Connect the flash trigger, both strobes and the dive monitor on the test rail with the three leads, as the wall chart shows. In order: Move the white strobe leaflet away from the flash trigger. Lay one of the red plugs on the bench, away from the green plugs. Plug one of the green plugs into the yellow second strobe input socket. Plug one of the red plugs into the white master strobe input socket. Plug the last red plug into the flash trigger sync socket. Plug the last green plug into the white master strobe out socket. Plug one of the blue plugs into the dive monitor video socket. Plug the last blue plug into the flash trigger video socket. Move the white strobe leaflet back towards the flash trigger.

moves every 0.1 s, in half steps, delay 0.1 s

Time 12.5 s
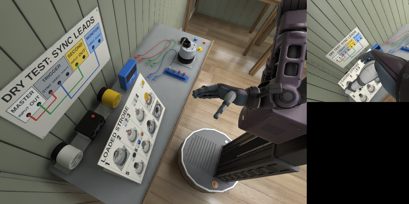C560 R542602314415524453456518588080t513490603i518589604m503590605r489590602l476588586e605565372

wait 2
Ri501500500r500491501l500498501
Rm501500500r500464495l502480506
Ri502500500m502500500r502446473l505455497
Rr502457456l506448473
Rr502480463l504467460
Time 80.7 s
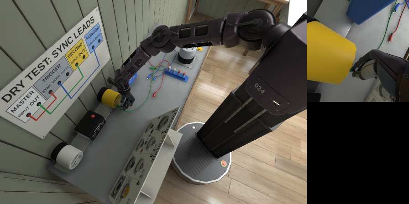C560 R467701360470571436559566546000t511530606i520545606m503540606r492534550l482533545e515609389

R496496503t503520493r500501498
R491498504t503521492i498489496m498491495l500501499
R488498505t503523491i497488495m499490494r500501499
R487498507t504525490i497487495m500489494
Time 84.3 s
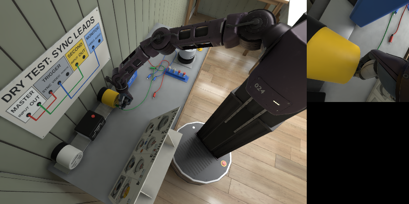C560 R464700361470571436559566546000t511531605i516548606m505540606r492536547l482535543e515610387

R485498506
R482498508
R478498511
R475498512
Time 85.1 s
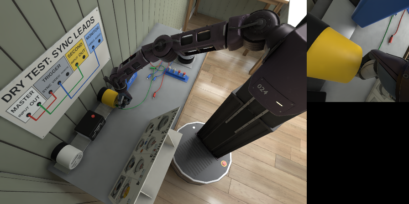C560 R463700361472571435560566546001t511532605i516550607m505541606r492536547l482535543e515613381

R484500509
R493500505
R500500500
R505500498
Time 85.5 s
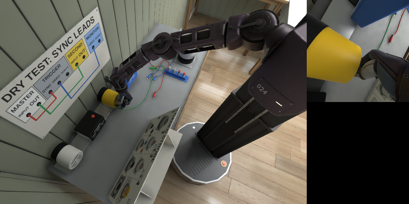C560 R464700361471571435559566546001t511532605i516549607m505541606r492536547l482535543e515612384

hold
R496498503
R491498504
R487498507
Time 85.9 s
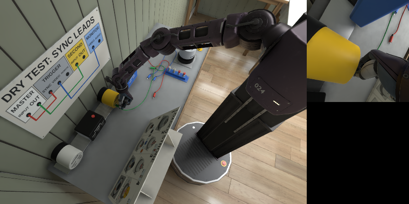C560 R464700361471571436559566546000t511532605i516548606m505541606r492536547l482535543e515610386

R482498508
R479498509
R475498512
R472498514
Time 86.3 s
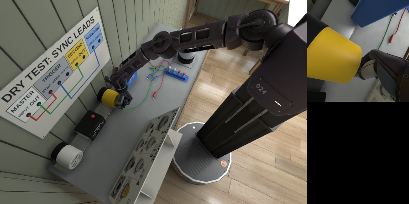C560 R464700361472571435559566546001t511532605i516549607m505541606r492536547l482535543e515612383

R468498517
R465498517
hold
Ri501481493
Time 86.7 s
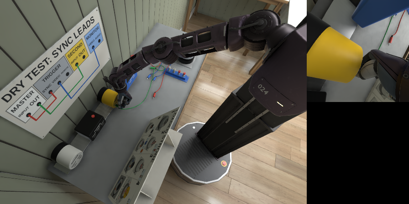C560 R463699361473571435560565546001t511532605i516550607m504541606r492536547l482535543e515614378

hold
hold
R472500517503504506500
R482500513
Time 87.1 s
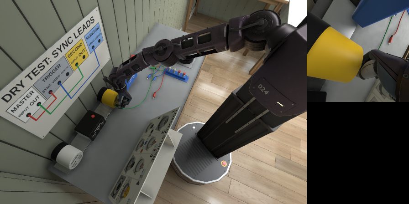C560 R463700361473571435560565546001t511533605i522551607m504542606r492536547l482535543e515615377

R488500509i494481493
R494500506
R501500503
R507500499t504525489i494483493
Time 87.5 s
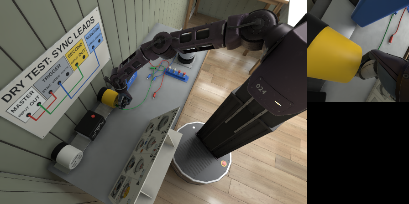C560 R464700361471571435560566546000t511532605i522549607m505541606r492536547l482535543e515611386

Rt503517493i496489496m500494496r500500501l500500501
R503498499t502501498i499501498m500507498r500499503l501499504
Rt501490499i501509499m501517500r500498507l501498506
Rt501488500i500510499m499516500
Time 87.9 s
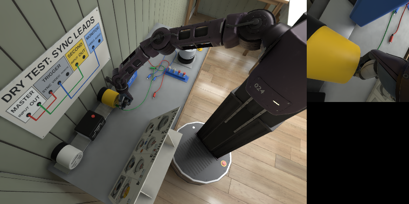C560 R464700360470571436559566546000t512533605i520549607m506542606r492535548l482535544e515610387

Rt501487501i500508499m499516501l500499503
Rt500494500i500503499m499505499r500500502
R503498499t500499500m500500499l500500501
Ri499499500m501498500r500500501l500500501
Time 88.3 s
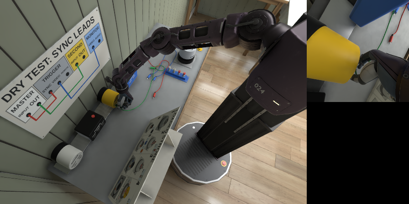C560 R464700361470571436559566546026t513520605i520558605m505560605r492534554l482533549e515610388

hold
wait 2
R504496500
R514486508
R525476514501498503500e501462544
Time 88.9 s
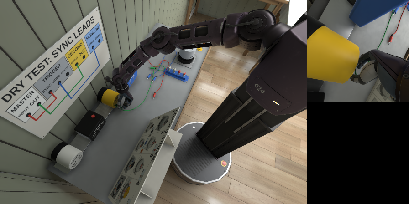C560 R465699361470571436559566546024t513521604i519557605m506558605r492534555l482533550e515609388

R540478506504492509500
R554486493507484516500
R562490482512480520500
R563492477511478522500
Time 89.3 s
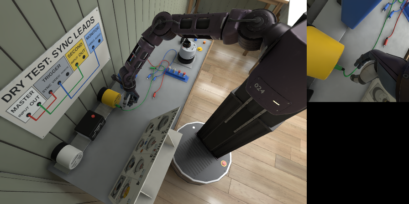C560 R474696362469571437549569553024t513521604i519557605m506558605r492534555l482533550e516601398

R556496476507480520500
R545498481507484516500
R529498489506490510500
R517498494503494506500
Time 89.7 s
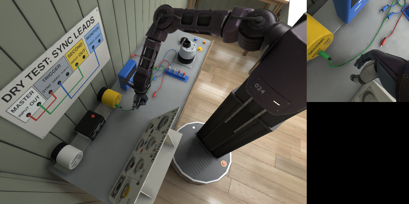C560 R484695357468571437532571563024t513521604i519557605m506558605r492534555l482533550e517596403

R509498496
hold
hold
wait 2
R500498500504492502500
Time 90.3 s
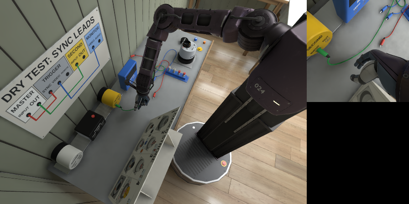C560 R486695357468571437530571564024t513521604i519557605m506558605r492534555l482533550e517596403

R496494498510484503500
R495490497516476504500
R491488495518470505500
R490488497518468505500
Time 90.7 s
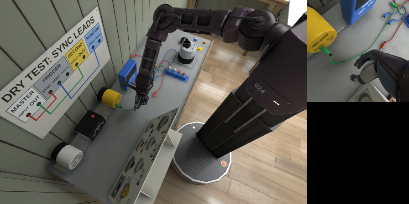C560 R485694357473574439521567571024t513521604i519557605m506558605r492534555l482533550e516595402

R490488497519468506500
R490488497519468506500
R491488495519468506500
R491488495519468506500
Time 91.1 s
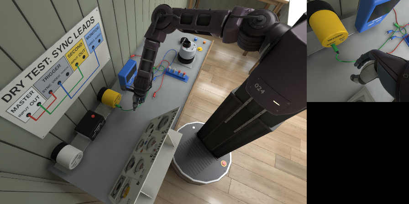C560 R482691357485582445497555583024t513521604i519557605m506558605r492534555l482533550e514594399

R491488495518468508500
R491488495518468508500
R493488496519468506500
R491488495519468506500e490490485
